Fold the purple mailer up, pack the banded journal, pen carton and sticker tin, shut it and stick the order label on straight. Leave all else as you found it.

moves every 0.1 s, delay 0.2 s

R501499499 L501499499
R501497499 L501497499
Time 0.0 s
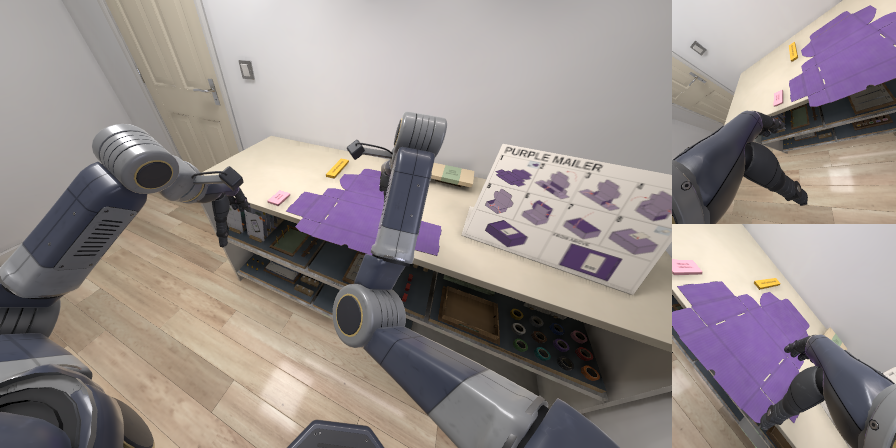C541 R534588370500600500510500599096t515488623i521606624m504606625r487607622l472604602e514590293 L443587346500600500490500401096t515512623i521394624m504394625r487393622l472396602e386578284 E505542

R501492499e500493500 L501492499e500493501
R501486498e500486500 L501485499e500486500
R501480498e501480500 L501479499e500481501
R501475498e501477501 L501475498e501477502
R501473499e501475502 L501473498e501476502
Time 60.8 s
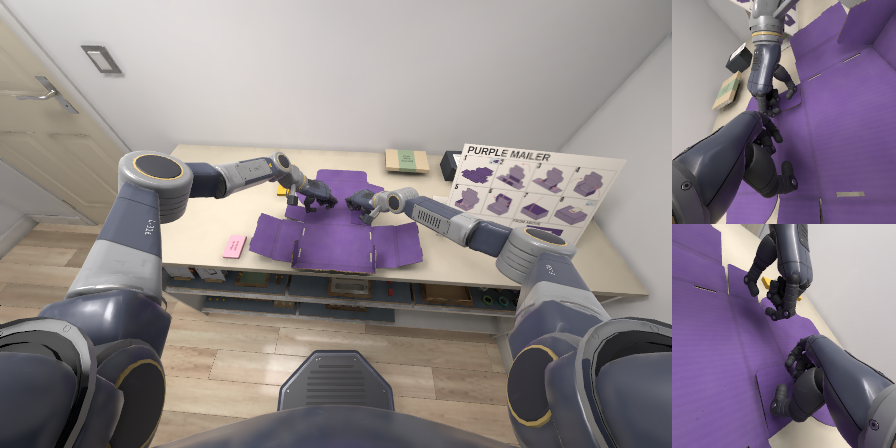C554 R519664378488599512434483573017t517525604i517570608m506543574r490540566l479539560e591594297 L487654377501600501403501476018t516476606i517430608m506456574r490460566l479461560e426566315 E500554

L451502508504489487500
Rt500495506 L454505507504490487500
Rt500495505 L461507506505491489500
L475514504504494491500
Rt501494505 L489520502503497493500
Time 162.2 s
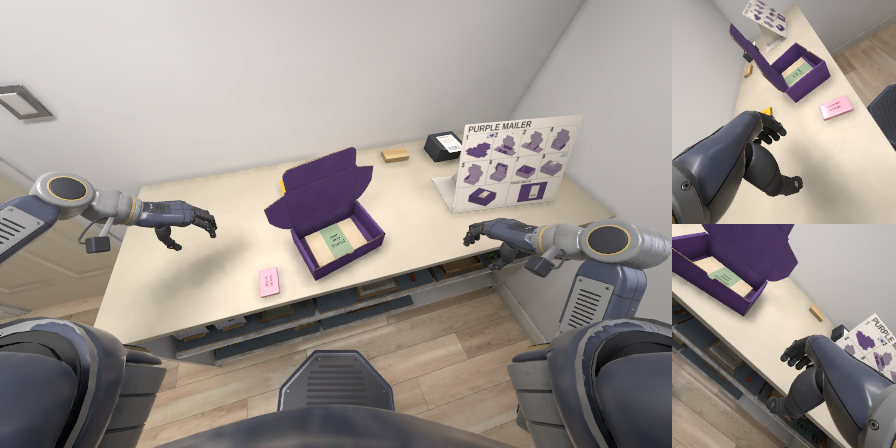C554 R590624315500600500458500591060t515510625i521585626m504584625r488585622l473587610e593624240 L410624327500600500413500451068t515495624i521412625m504412625r488411622l473409609e374560238 E500554

B508516461
B506510474
B503504488
hold
hold
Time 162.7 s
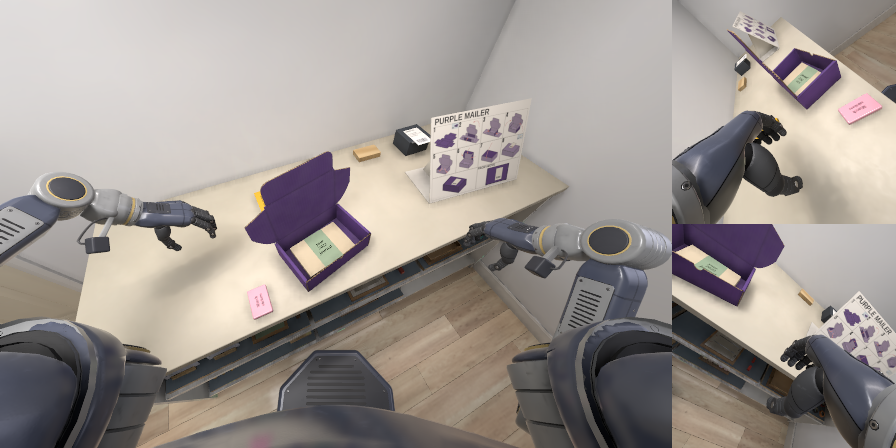C554 R590624315501600500458500591060t515510625i521585626m504584625r488585622l473587610e592624238 L410624327500600500413500451068t515495624i521412625m504412625r488411622l473409609e373560241 E500554

hold
hold
hold
L502503518501501499500
L504507536501501498500
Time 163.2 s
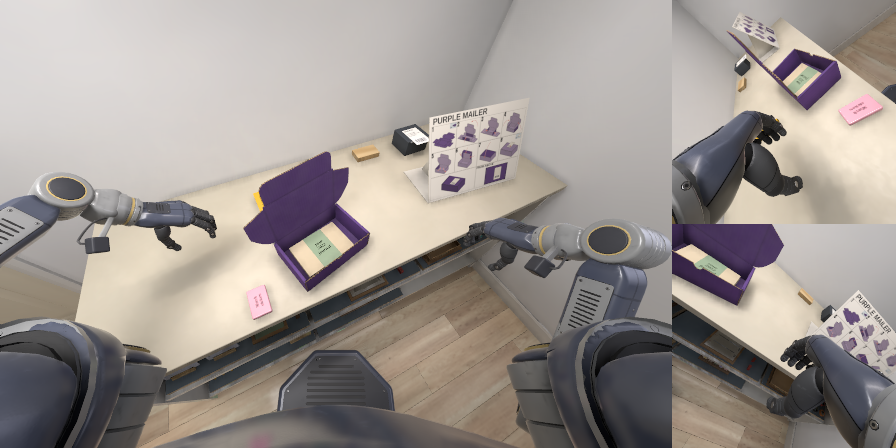C554 R590624315500600500458500591060t515510625i521585626m504584625r488585622l473587610e591624238 L410624327500600500413500451068t515495624i521412625m504412625r488411622l473409609e373560242 E500554

L505509543501502498500e504510543
L505508544501502498500e507507543
L505507542501501498500
L506507541502501499500
L509508539502502499500
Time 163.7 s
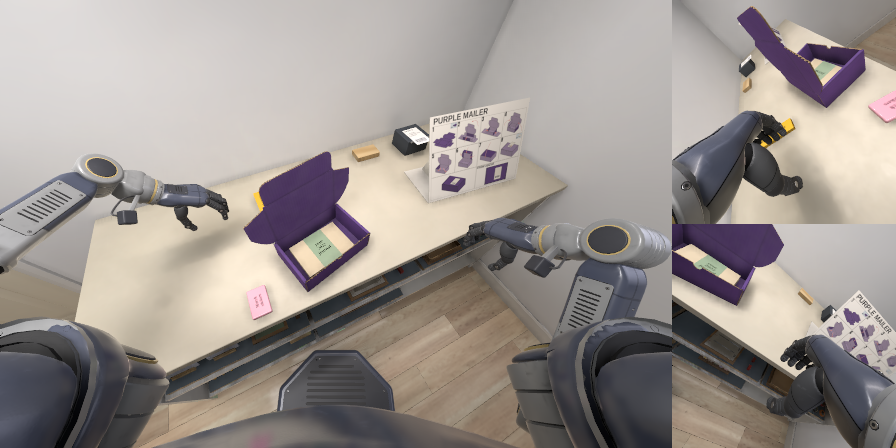C554 R590624315500600500458500591060t515510625i521585626m504584625r488585622l473587610e591624238 L412628347504600501412504453068t515495624i521412625m504412625r488411622l473409609e374565260 E500554

L514509538e518507538
L518510536501501499500e520505536
L522510534
L527510531
L529511529
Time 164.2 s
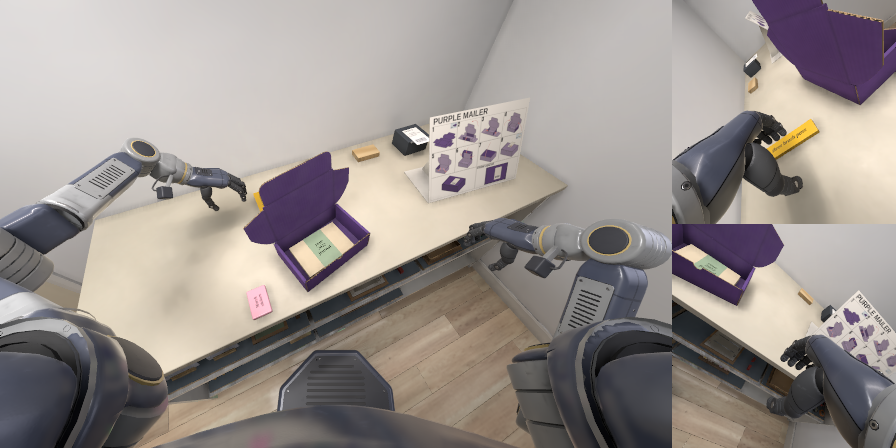C554 R590624315500600500458500591060t515510625i521585626m504584625r488585622l473587610e591624238 L419634368506600502411507455068t515495624i521412625m504412625r488411622l473409609e384570281 E500554

L531511528
L530510526
L518506515e519503517
L506501504e506498505
L499499499
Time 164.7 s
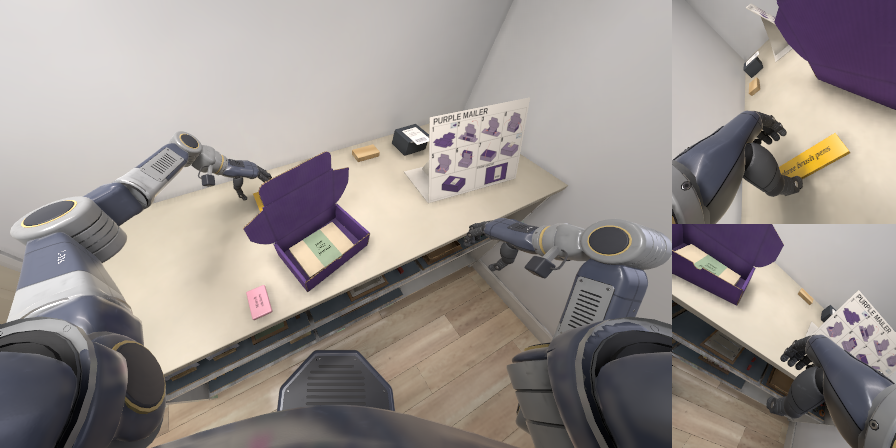C554 R590624315500600500458500591060t515510625i521585626m504584625r488585622l473587610e591624237 L435640384506600502411507456068t515495624i521412625m504412625r488411622l473409609e399575298 E500554

hold
hold
hold
hold
L501499499
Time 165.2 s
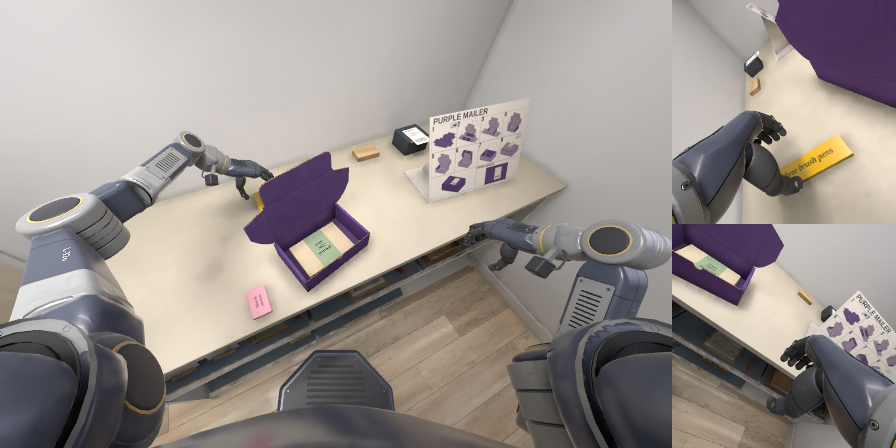C554 R590624315500600500458500591060t515510625i521585626m504584625r488585622l473587610e591624238 L435640384506600503411507455068t515495624i521412625m504412625r488411622l473409609e400575300 E500554

L501499500
hold
hold
hold
L500517498
L501534499501499500500
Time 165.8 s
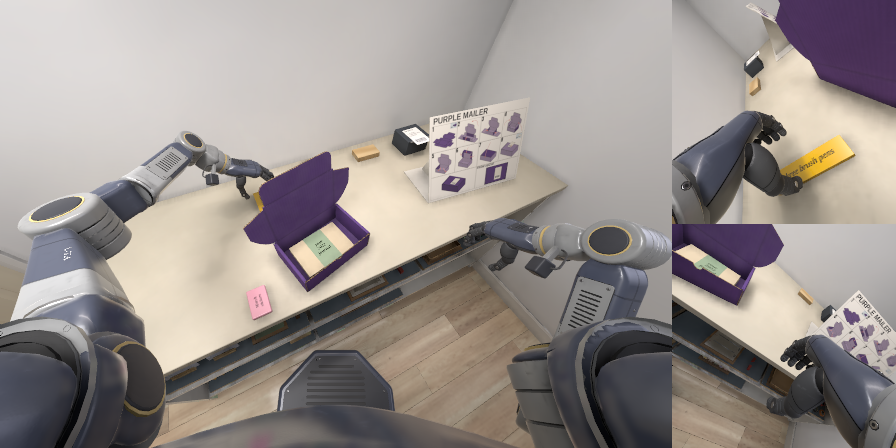C554 R590624315500600500458500591060t515510625i521585626m504584625r488585622l473587610e591624238 L436640385506600503411507455068t515495624i521412625m504412625r488411622l473409609e400575300 E500554

L501537499
L500530499
L501527499500500500500
L500524499
L500514498
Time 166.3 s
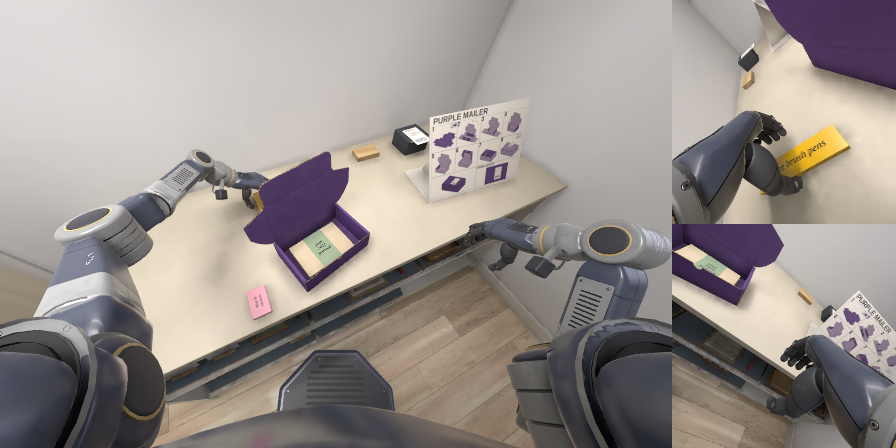C554 R590624315500600500458500591060t515510625i521585626m504584625r488585622l473587610e591624237 L436654385506600503411507455068t515495624i521412625m504412625r488411622l473409609e405583301 E500554

Le503499503
hold
Lt500493500i500504500m500504500r500504500l500505501
Lt500486500i500512500m500512500r500511500l500513501
L500500499m500512500r500511500l500513500
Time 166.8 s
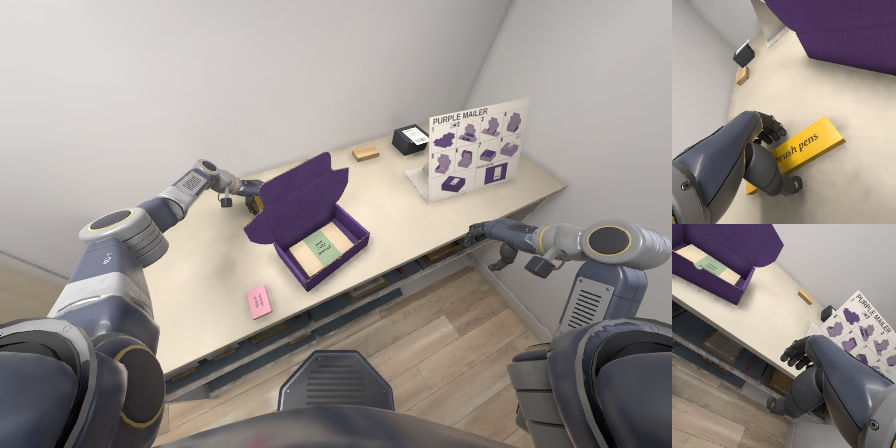C554 R590624315500600500458500591060t515510625i521585626m504584625r488585622l473587610e591624238 L436661385506600503411507455068t515495624i521412625m504412625r488411622l473409609e409586302 E500554

Lt500487500i500512500m500512500r500512500l500510499
Lt500490500i500512500m500512500r500512500l500509499
Lt500491500i500511500m500510500r500511500l500505500
Lt500497500i500500499m500499500r500501499
Lt501487498i500502499m500499499r500502499
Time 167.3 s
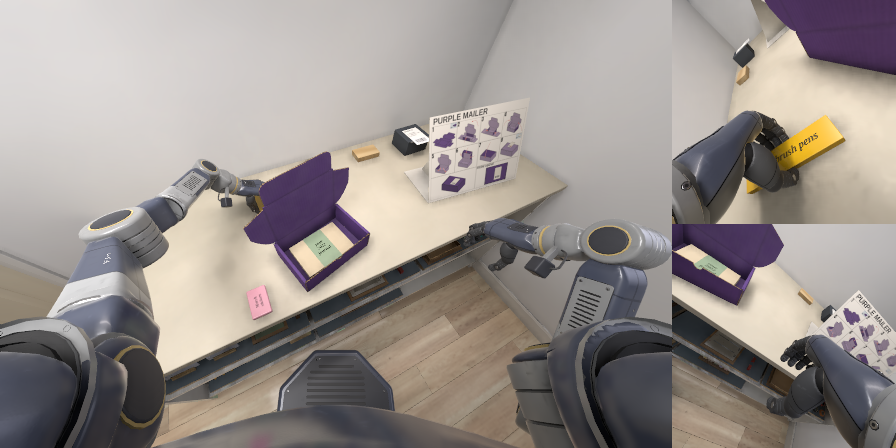C554 R590624315500600500458500591060t515510625i521585626m504584625r488585622l473587610e591624238 L436661385506600503411507455042t515483624i521426626m504427626r488426622l473426609e409586302 E500554

Lt502478495i500505498m500501498r500501499
Lt502478495i500508498m500504498
Lt501477495i500513497m500508498l500503500
hold
Lr501504499
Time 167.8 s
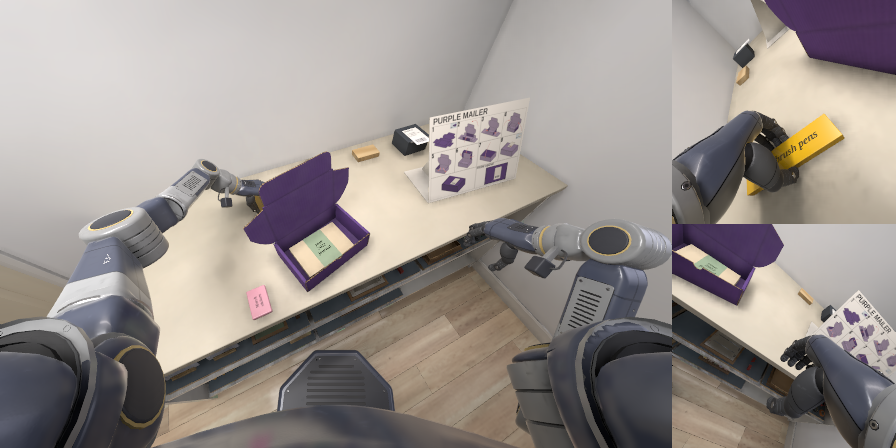C554 R590624315500600500458500591060t515510625i521585626m504584625r488585622l473587610e591624238 L436661385506600503411507455040t516481624i521426625m504426625r487427622l473428609e409586302 E500554

hold
Lt500479495
L500498499
L500489498
L498477498
L493469494
L488466489
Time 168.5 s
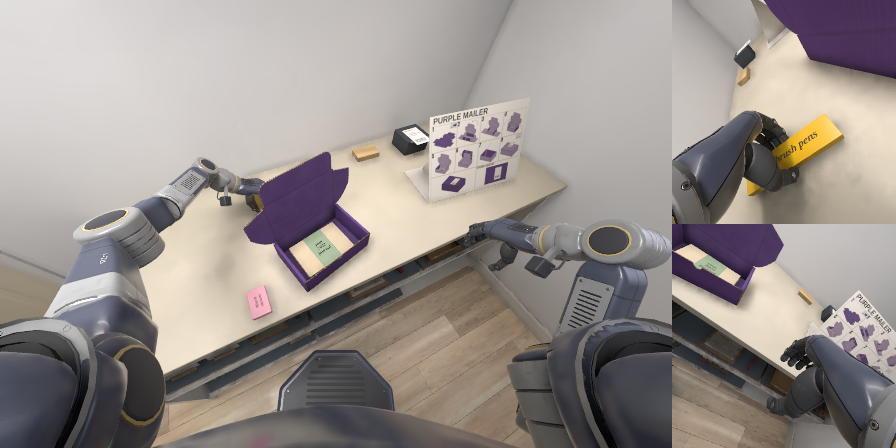C554 R590624315500600500458500591060t515510625i521585626m504584625r488585622l473587610e591624237 L436658384506600503411507455039t516481624i521427625m504427625r488427622l473431609e408585301 E500554

L482464485e474480484
L478464481e473478480
L476470476499499500500
L474476471499498500500t499478495m501507498r500503499
L472483466500497499500
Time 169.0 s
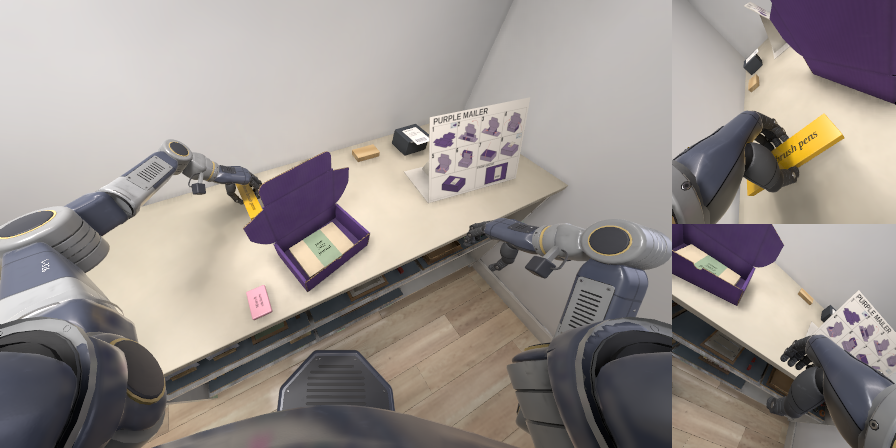C554 R590624315500600500458500591060t515510625i521585626m504584625r488585622l473587610e591624237 L427640377506600504411507454039t516481624i521427625m504427625r488427622l473431609e394575293 E500554

L471488462500497499500e475492459
L470491459500497500500e478492459
L470493459500496500500e482496459
L470494459499496500500e486497459
L472494461499497500500e489495461
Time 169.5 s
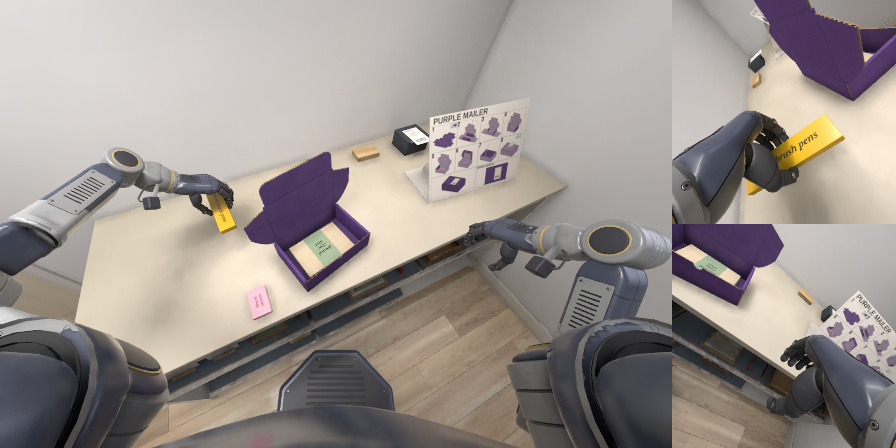C554 R590624315500600500458500591060t515510625i521585626m504584625r488585622l473587610e591624238 L411632358506600504414507449039t515481624i521427625m504427625r488427621l473431609e379570273 E500554

L483496476
L495498492
L501499500500500500500
hold
L501499499
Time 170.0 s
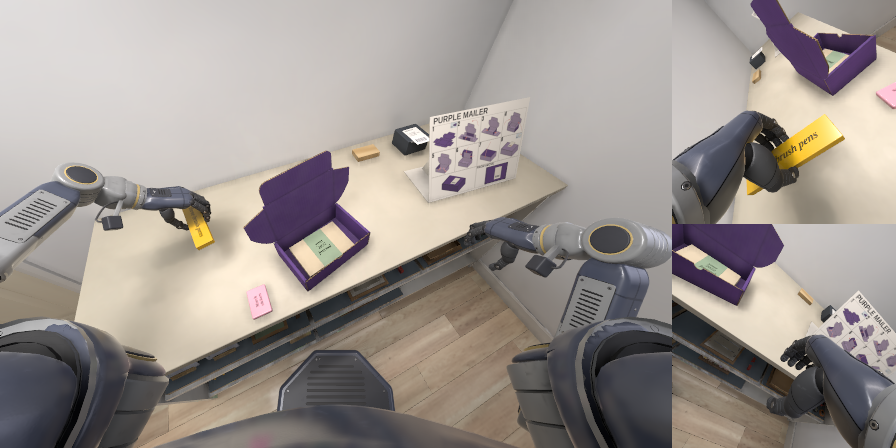C554 R590623315500600500458500591060t515510625i521585626m504584625r488585622l473587610e592624238 L401630346506600504416507446039t515481624i521427625m504427625r488427621l473431609e374568257 E500554

hold
B500495506
B500486518
B500476530
B501467541
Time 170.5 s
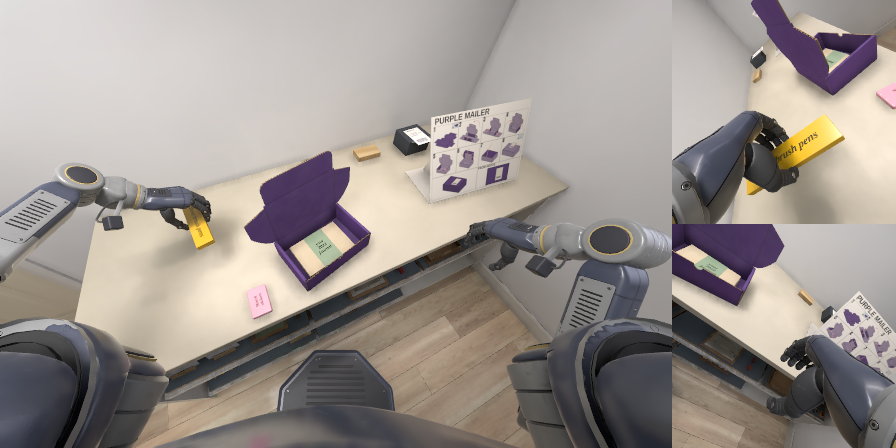C554 R590623315501600500458500591060t515510625i521585626m504584625r488585622l473587610e592624237 L402630346506600504416507446039t515481624i521427625m504427625r488427621l473431609e375568258 E500554

B502459551
B502452561
B503447567
B503444572
B504442575
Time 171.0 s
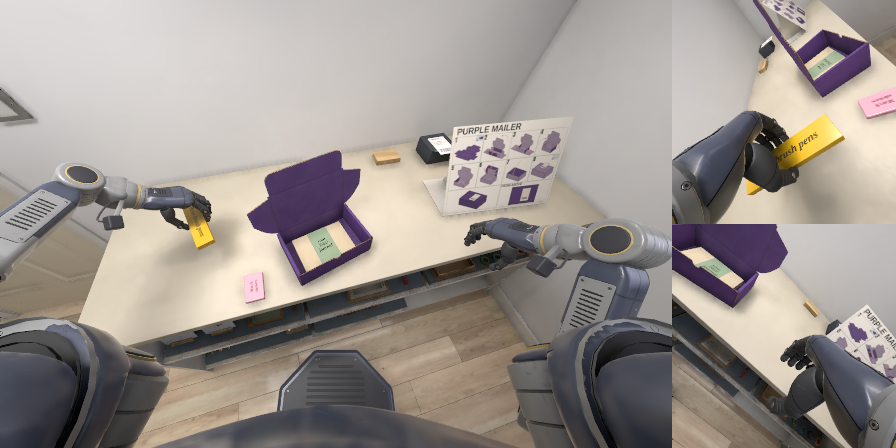C554 R590623315500600500458500591060t515510625i521585626m504584625r488585622l473587610e589624236 L402630346506600504416507446039t515481624i521427625m504427625r488427621l473431609e372568260 E500554

B504441576
B504442574
B503445570
B503450564
B502456557
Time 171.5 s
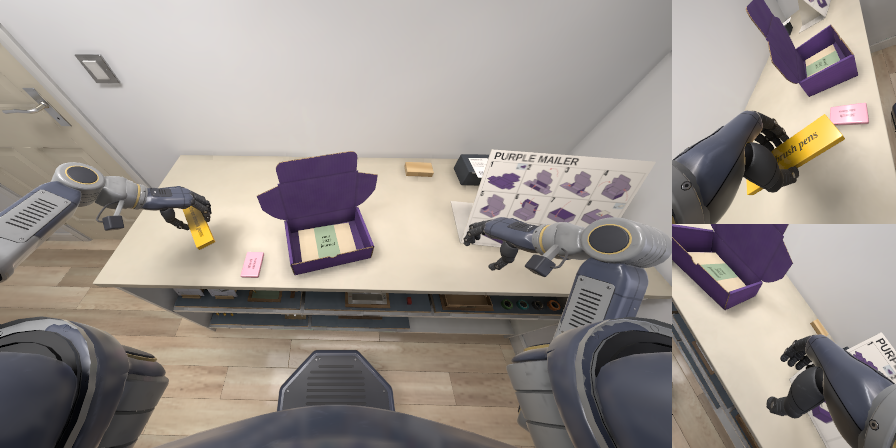C554 R590624315500600500458500591060t515510625i521585626m504584625r488585622l473587610e589624236 L401630346506600504416507446039t515481624i521427625m504427625r488427621l473431609e372568261 E500554

B501463548
Lt499478495r500502500 B501471537
B501480525
B500490512
hold
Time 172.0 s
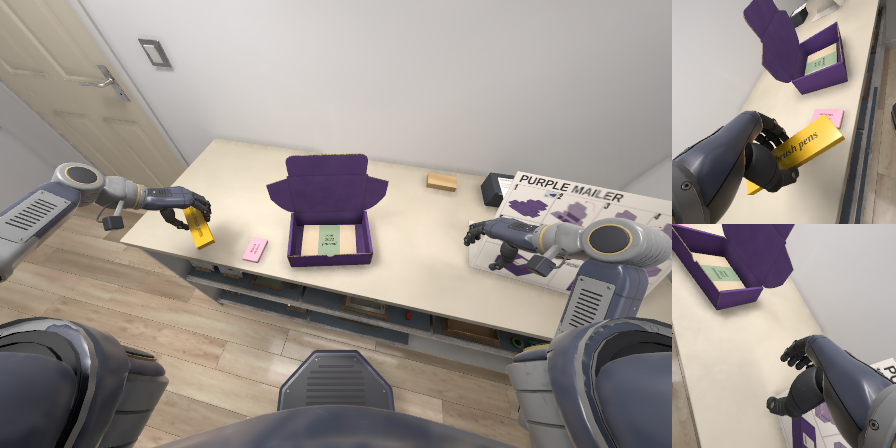C554 R590624315500600500458500591060t515510625i521585626m504584625r488585622l473587610e590624237 L401630346506600504416507446039t515481624i521427625m504427625r488427622l473431609e373568258 E500554

hold
hold
hold
hold
hold
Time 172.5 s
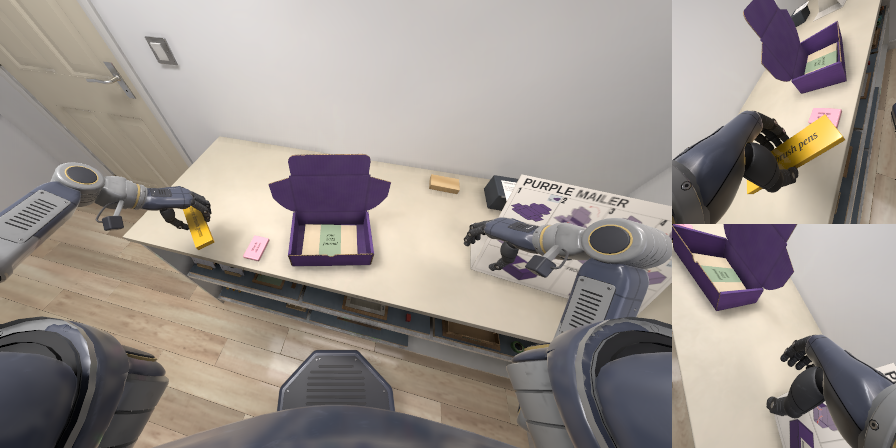C554 R590623315501600500458500591060t515510625i521585626m504584625r488585622l473587610e592624238 L402630346506600504416507446039t514481624i521427625m504427625r488426622l473431609e375568257 E500554

hold
hold
hold
Le502515499
Le504527498
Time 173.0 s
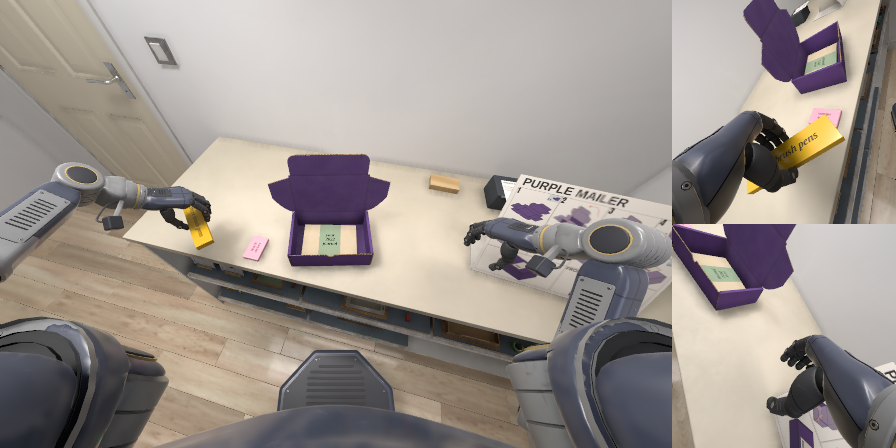C554 R590623315500600500458500591060t515510625i521585626m504584625r488585622l473587610e592624238 L401630346506600504416507446039t514481624i521427625m504427625r488426622l473431609e374568257 E500554

Le506531499
Le508532501
Le510531502
Le512530504
Le513529506
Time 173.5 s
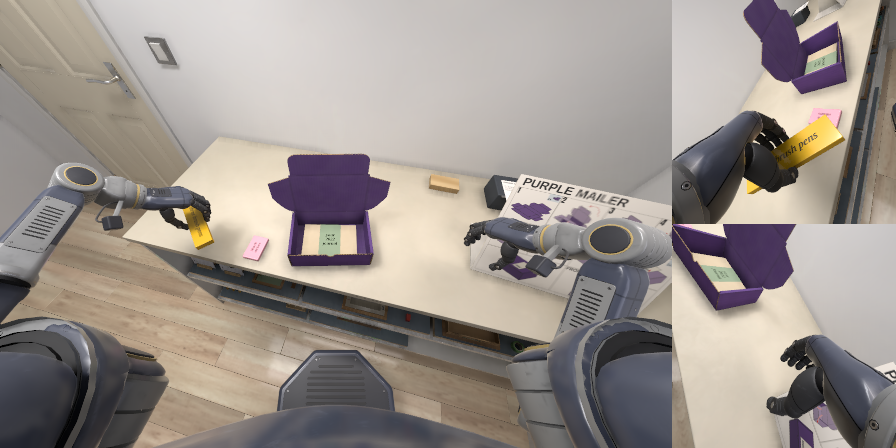C554 R590623315500600500458500591060t515510625i521585626m504584625r488585622l473587610e592624238 L401630346506600504416507446039t514481624i521427625m504427625r488426622l473431609e377581256 E500554

Le514527507
Lt501478495i499512498m500508498r501503499e515526509
L509499497500498500500e516525504
L527499490499493501500
L543499485499490501500
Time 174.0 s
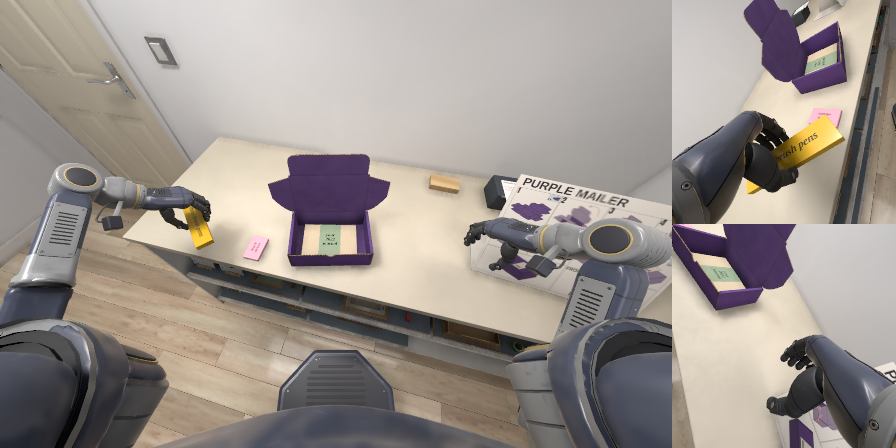C554 R590623315500600500458500591060t515510625i521585626m504584625r488585622l473587610e592624238 L402630345506600504417507445039t514481624i521427625m504427625r488427622l473431609e384597258 E500554

L549499482500488501500
L549498483500488501500
L549499485499488500500e513516489
L549500488499488500500e512514494
L548501491499487500500e514514500
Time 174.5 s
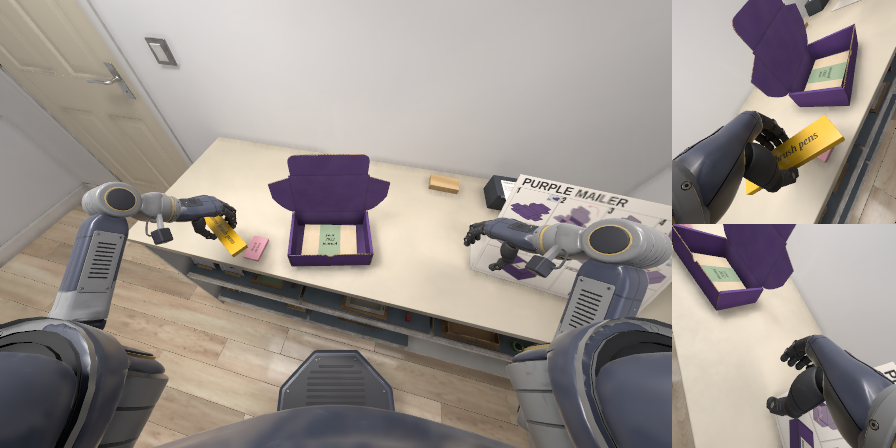C554 R590624315500600500458500591060t515510625i521585626m504584625r488585622l473587610e591624238 L425630338503600504429505430039t515481624i520427625m504427625r488427621l473431609e392610251 E500554

L549501494500486500500e515514507
L549501498500486500500
L549502503500485499500
L549503508500485499500
L549504511501484500500
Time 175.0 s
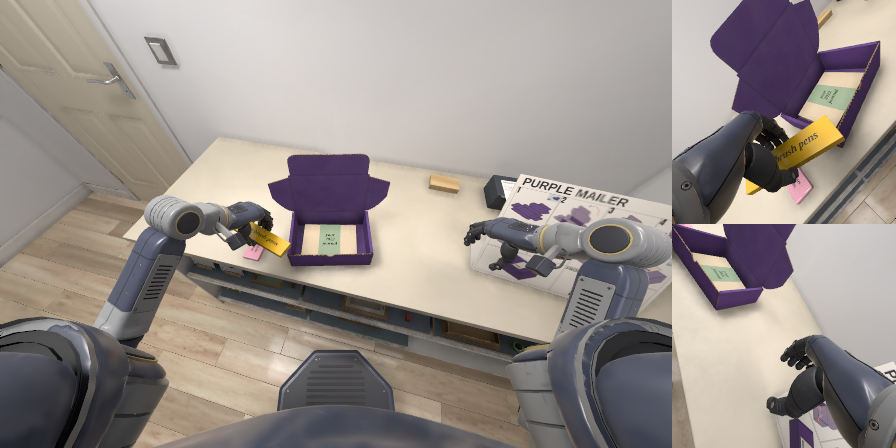C554 R590623315500600500458500591060t515510625i521585626m504584625r488585622l473587610e591624238 L452631335502600504450504414039t515481624i520427625m504427625r488427621l473431609e399617252 E500554

L548504514501483500500
L549504517501483500500e527498545
L549504519502483500500t502478495r500502500e530494547
L549505519502483499500e536492546
L549505519501483499500e541489543
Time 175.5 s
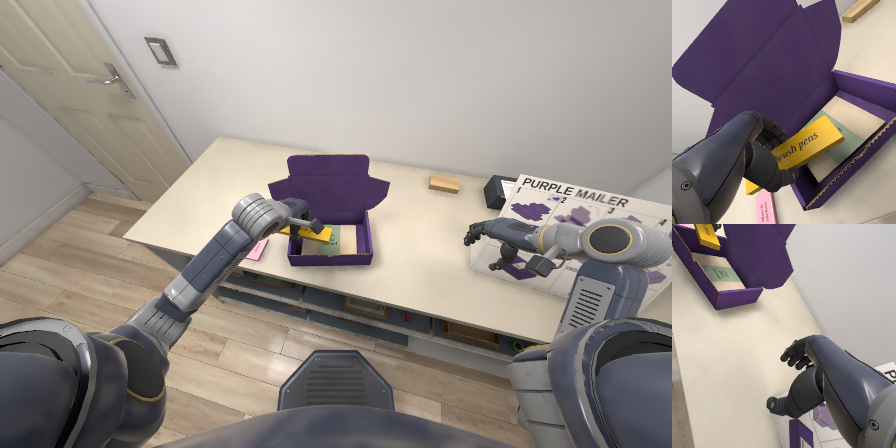C554 R590624315500600500458500591060t515510625i521585626m504584625r488585622l473587610e591624238 L479633343501600505478505402039t515481624i520427625m504427625r488427621l473431609e413620273 E500554

L542503515501486499500e538488534
L523501507502492500500
hold
hold
hold
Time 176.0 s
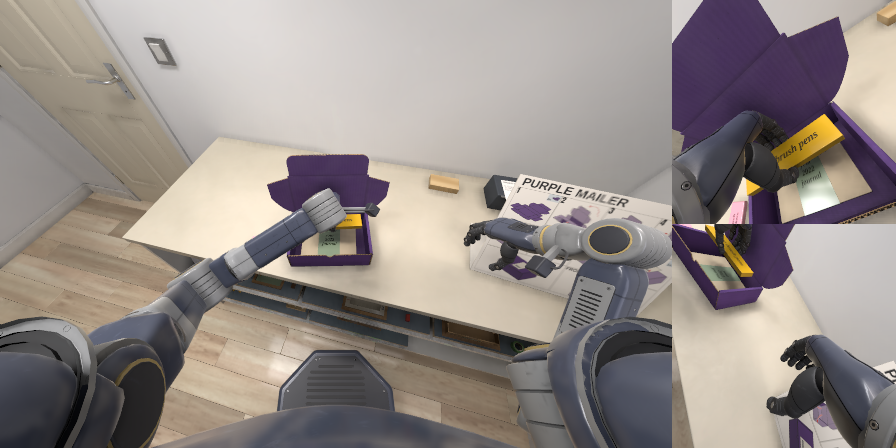C554 R590624315500600500458500591060t515510625i521585626m504584625r488585622l473587610e590624238 L498635350499600507502507400039t516481624i520427626m504427625r488427622l473431609e430615292 E500554

hold
hold
hold
Lt500478495
hold
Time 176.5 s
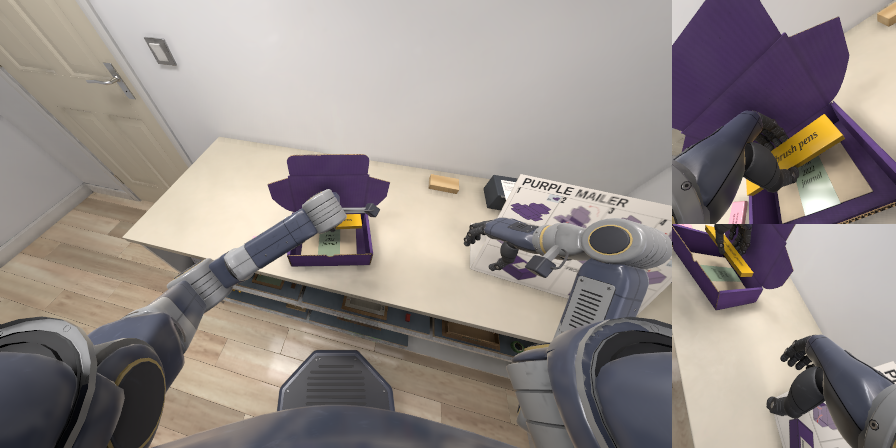C554 R590624315500600500458500591060t515510625i521585626m504584625r488585622l473587610e591624238 L498635350500600507502507400039t516481624i520427626m504427625r488427622l473431609e430615292 E500554

hold
L498511501
L498522502
L499527501
L499527501
L499526500
L499523499e499505493
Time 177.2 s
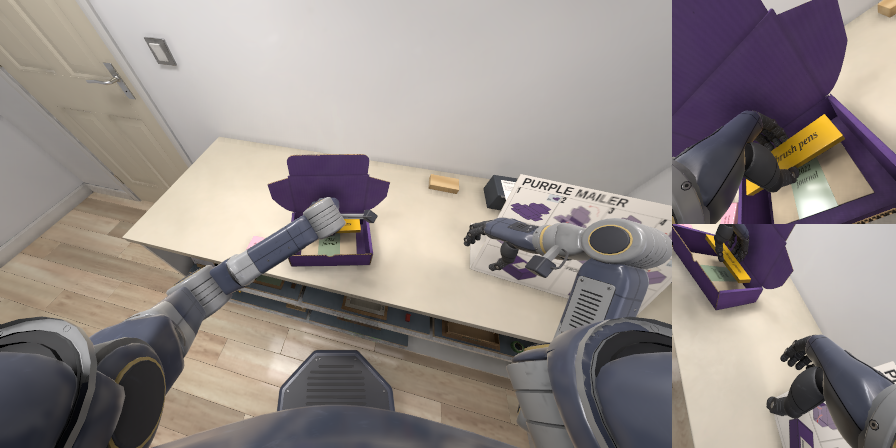C554 R590624315500600500458500591060t515510625i521585626m504584625r488585622l473587610e591624238 L498643351500600507502507400039t515481624i520427626m504427625r488427622l473431609e430618288 E500554

L499518499
L499512499t500483497i500509498m500506498
L500506499t500494499i500503499m500502499r500501500
Lt500501500i500499500m500499500r500499500l500499500
Lt500502500i500498500m500498500r500498500l500497500
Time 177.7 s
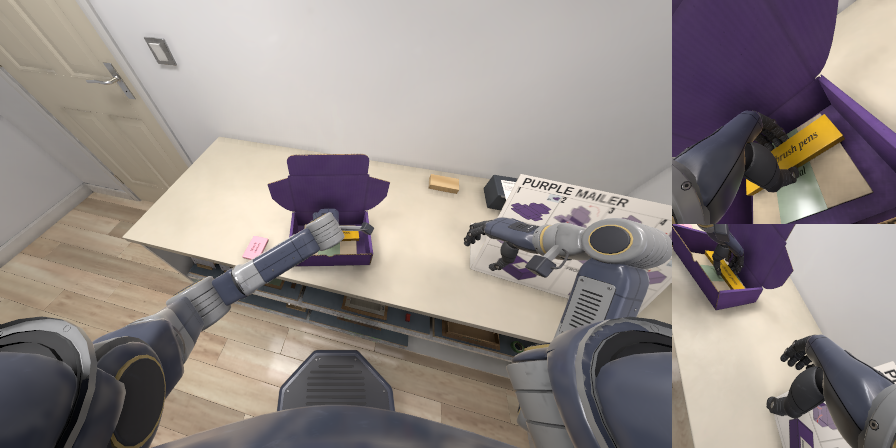C554 R590624315500600500458500591060t515510625i521585626m504584625r488585622l473587610e591624238 L498655351500600507502507400039t515481624i520427626m504427625r488427622l473431609e430621284 E500554

Lt500503500i500497500m500497500r500496500l500496500
Lt500504500i500496500m500496500r500495500l500495500
Lt500508500i500492500m500492500r500493500l500487500
L499500498t500509500i500494500m500494500
Lt500509500
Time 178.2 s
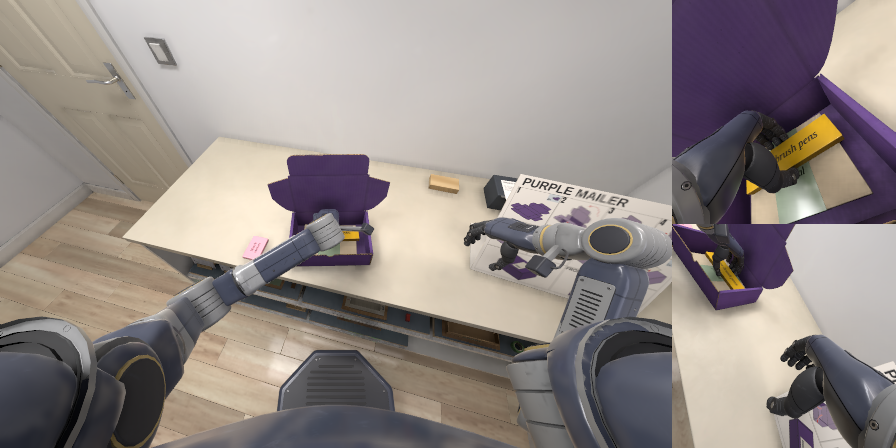C554 R590624315500600500458500591060t515510625i521585626m504584625r488585622l473587610e591624238 L498655351500600507502507400045t515483624i521423625m504423625r488423622l473427609e430621284 E500554

Lt500507501
hold
Lm500498500
L499501499
hold
Lt500502500
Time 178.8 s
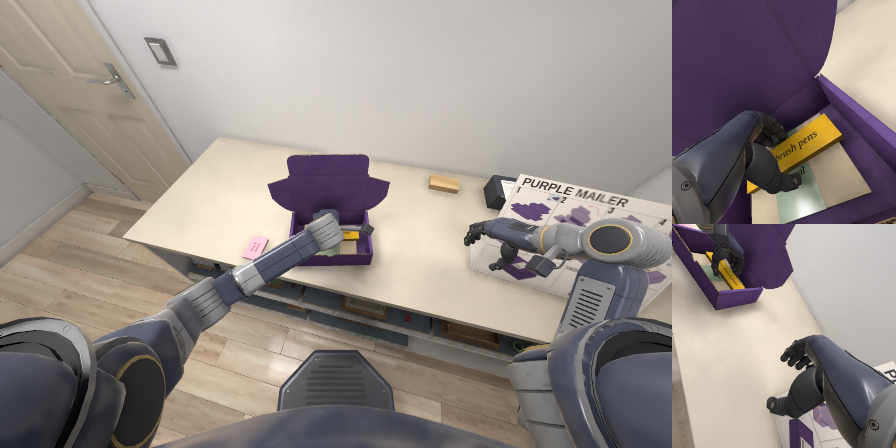C554 R590624315500600500458500591060t515510625i521585626m504584625r488585622l473587610e591624238 L498655351500600507502507400059t515491625i521417625m504418625r488418622l473416609e430621284 E500554

L499500499m501498500
L499492499
L499481499t500501499
L499469498t500497500
L499462495t500504500i500493500m500492500r500492500l499493499e499489515
L494463493t500513500i500485500m499485500r500485500l500488497
L485468493499501500500t500519499i500481500m499479500r500477500l500484494
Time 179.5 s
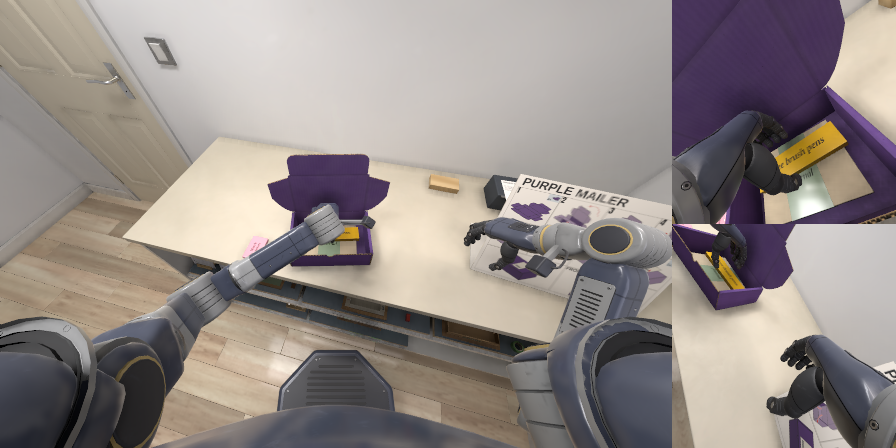C554 R590624315500600500458500591060t515510625i521585626m504584625r488585622l473587610e591624238 L498645351500600507502507400059t515491624i521417625m505416625r488417622l473416609e430619286 E500554

L472478492499503500500t500517498i500483498m499483499r500482499l500488495
L461488491499504500500t500510498l499491496
L454494490499504500500e471506472
L451497490499504500500l500497498e471506468
L451498490498505500500l500499499e475507465
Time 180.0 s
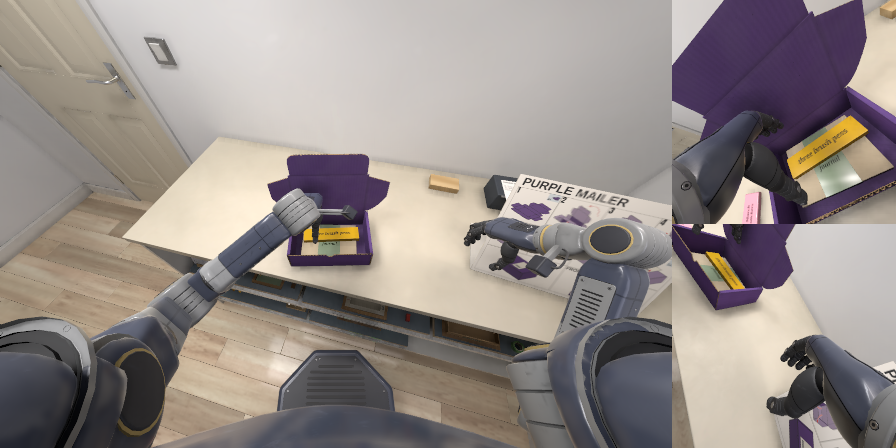C554 R590623315500600500458500591060t515510625i521585626m504584625r488585622l473587610e591624238 L484633347500600506497506400096t515512623i521394624m504393625r488393621l472396603e423618284 E500554

L451498490498505500500e480505464
L451498490499505500500e482503464
L451498490499505501500
L450498490498504501500
L452501492498505500500
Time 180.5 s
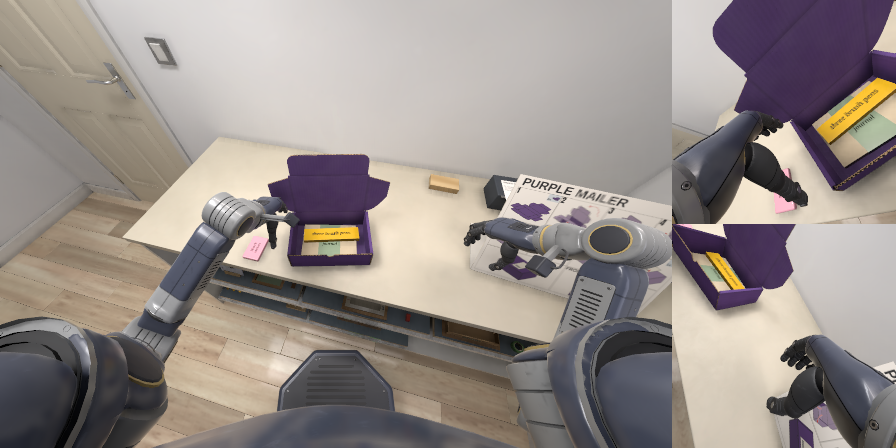C554 R590624315500600500458500591060t515510625i521585626m504584625r488585622l473587610e591624238 L457632342501600504488504401096t515513623i521394624m504393625r488393621l473398603e410621265 E500554

L461512500498507500500
L472522508498509501500
L484517508498506501500e493495497
hold
hold
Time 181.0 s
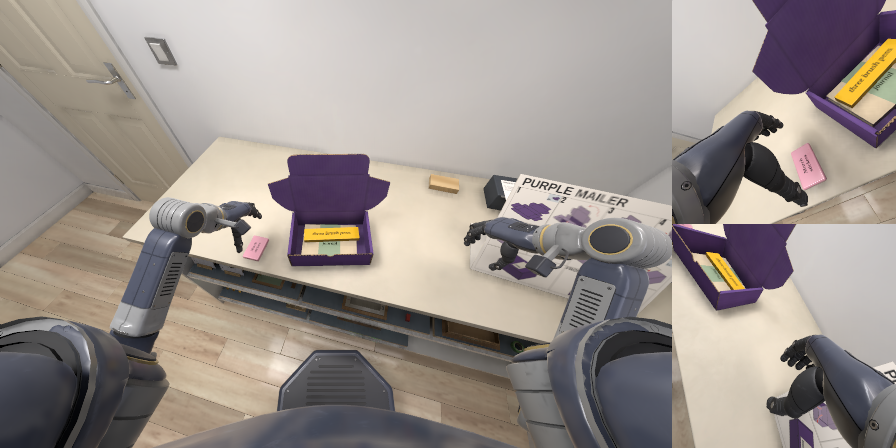C554 R590623315500600500458500591060t515510625i521585626m504584625r488585622l473587610e591624238 L437638342500600500476500403096t515513623i521394624m504393625r488393621l473398603e405621252 E500554

hold
hold
hold
L499518500
L499536501500499500500
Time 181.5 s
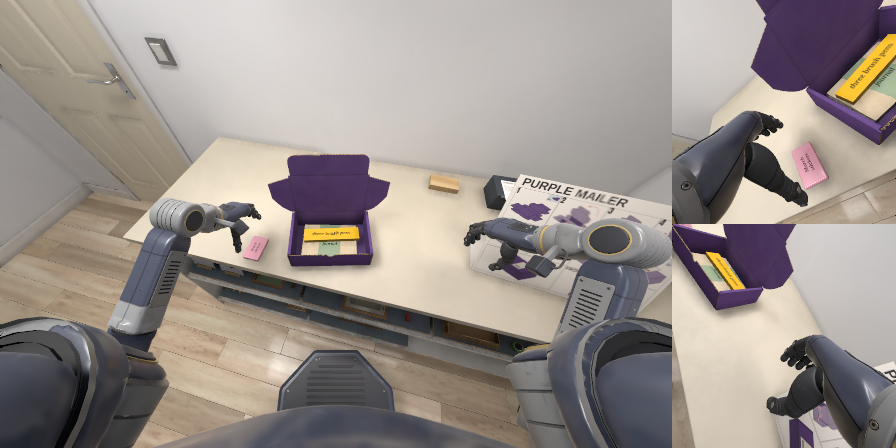C554 R590624315500600500458500591060t515510625i521585626m504584625r488585622l473587610e591624238 L436638342500600500475500403096t515513623i521394624m504393625r488393621l473398603e404620252 E500554

L499539500
L500533500e514509488
L500529499e511507490
L499525499e510506492
L500515499e506503496
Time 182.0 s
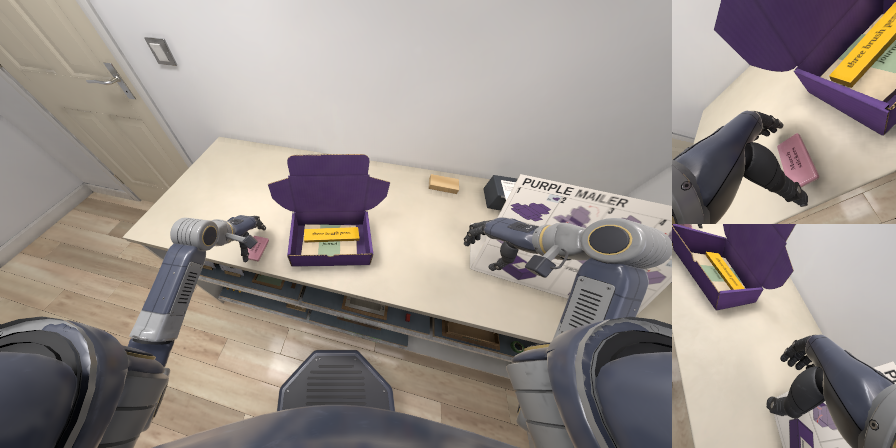C554 R590624315500600500458500591060t515510625i521585626m504584625r488585622l473587610e591624238 L436655343500600500476500403096t515513623i521394624m504393625r488393621l473398603e411625246 E500554

hold
hold
Lt500496501i500503501m500504500r500504500l499505503
Lt500488502i500511502m500512501r500512500l500511505
Lr500513500l500511505
Lt500488500i500510500m500513500r500513500l500505502
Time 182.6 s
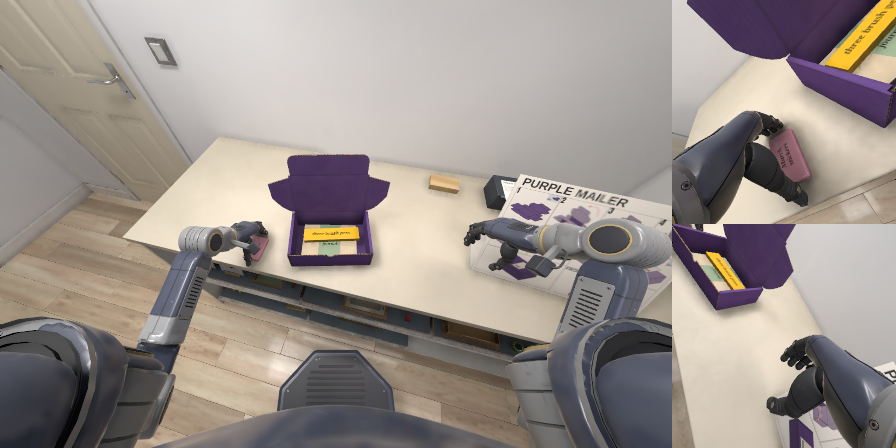C554 R590624315500600500458500591060t515510625i521585626m504584625r488585622l473587610e591624238 L436661343500600500476500403096t515512623i521394624m504393625r488393621l473399604e414627244 E500554

Lt500489500i500510500m500512500r500506500l500503501
Lt500497501i500499500m500499500r500501500l499497499
Lt499488502i500502501m500499500r500502501
Lt499478502i500506502m501501500r500503501
Lt499477501i500510501m501505500
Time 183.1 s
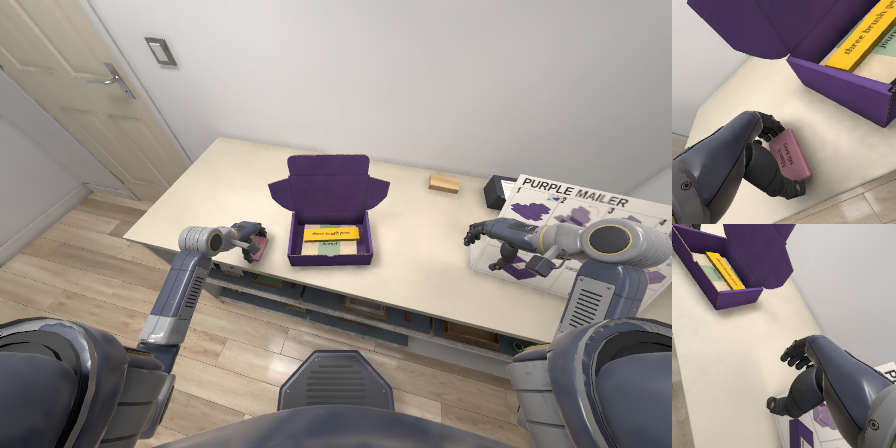C554 R590624315500600500458500591060t515510625i521585626m504584625r488585622l473587610e591624238 L436661343500600500476500403081t516503624i520406625m504407625r488407621l473411609e414627244 E500554

Li500511501m501507500r500504500
Li500512501m500507500
Li500511501
hold
L500498499
L500488499
L499476499
L499467500
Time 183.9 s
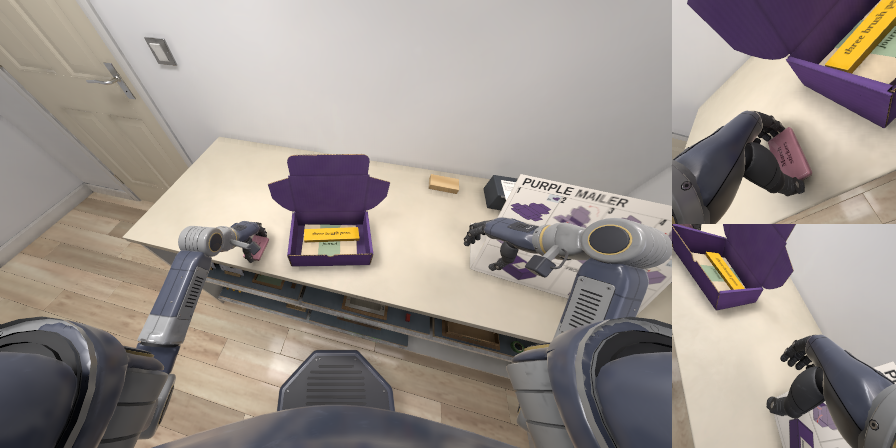C554 R590624315500600500458500591060t515510625i521585626m504584625r488585622l473587610e591624238 L436661343500600500476500403080t516500625i521405626m504405625r487405621l472407608e414627244 E500554

L500462500
L501459498
L501460497500502500500e479485516
L501467495500506500500
L502476493500509500500
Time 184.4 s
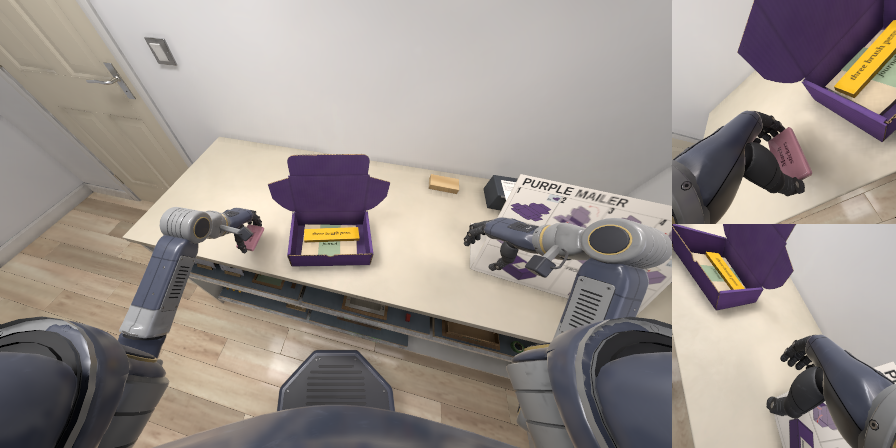C554 R590624315500600500458500591060t515510625i521585626m504584625r488585622l473587610e591624238 L436643343500600500476500403080t516500625i521405626m504405625r487405621l472407608e407623250 E500554

L504487490500513500500
L505494488500516499500
L508497488500517500500
L512499489500518500500
L519500491500518500500
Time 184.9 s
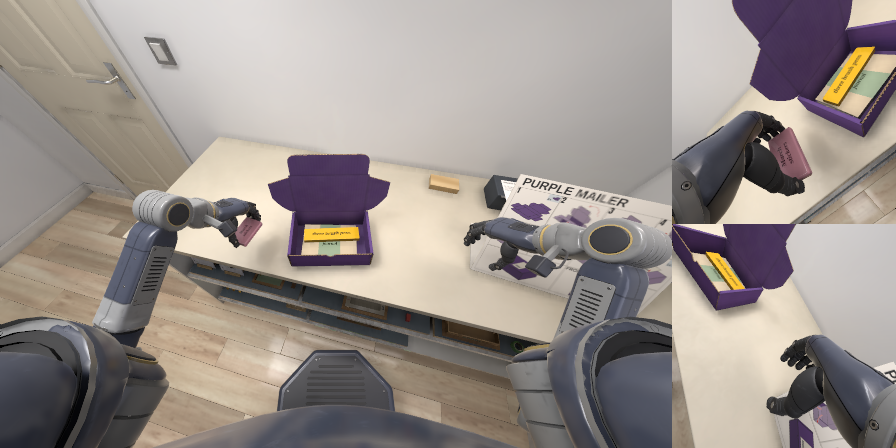C554 R590623315500600500458500591060t515510625i521585626m504584625r488585622l473587610e591624238 L438632339500600500457500410080t516500625i521405626m504405625r487405621l472407608e400617253 E500554

L524500494500518500500
L529501496500518500500e496493516
L534502498500517499500
L537502499500517499500
L538502499500517500500
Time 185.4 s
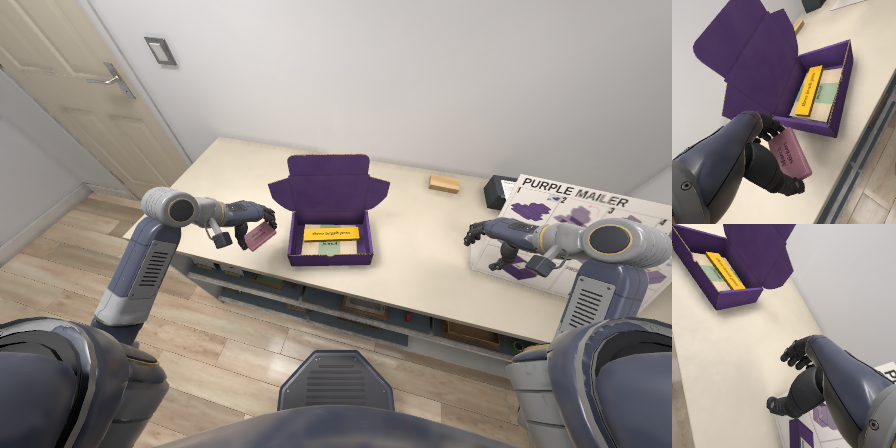C554 R590623315500600500458500591060t515510625i521585626m504584625r488585622l473587610e591624238 L449632335499600500429500430080t516500625i521405626m504405625r487405621l472407608e398615257 E500554

L538502499500517500500
L538502499500518500500
L538502499500518500500e507491529
L538502499500517499500e510491529
L538502499500517499500t498480500r501505501e513492529
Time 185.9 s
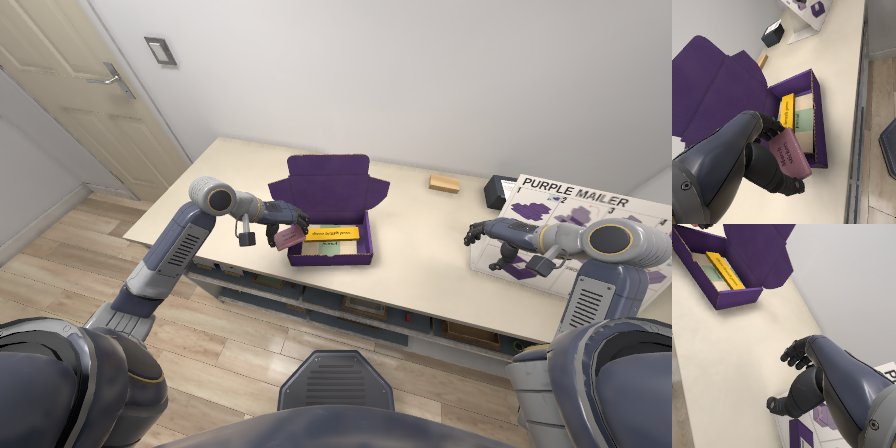C554 R590623315500600500458500591060t515510625i521585626m504584625r488585622l473587610e591624238 L470633334499600500410499457080t516500625i521405626m504405625r487405621l472407608e401612271 E500554

L538502499500517499500
L538502499501517500500
L535502499501516500500r501504500
L521501499500510499500
L506500498500504499500
